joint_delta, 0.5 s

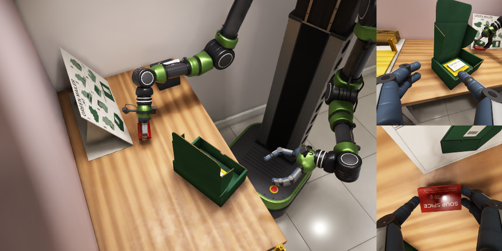R joints 19 16 86 35 -80 108, 605 -346 59, 11 -9 -99, -65 -76 0, 79, tips 0 -47 146, 12 49 146, -12 49 146. L joints 28 -8 107 78 -111 17, 492 186 168, 73 -60 -32, -64 -77 1, 72, tips 0 45 145, 12 -44 147, -12 -44 147. Torso joints 658. Base. Camera 1113 364 1158, -46 -41 -79, -66 75 -1

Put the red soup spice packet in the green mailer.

R492498573497436536485t500509500i500492500m500492500 L500500500500500500501t500500500i500500500m500500500
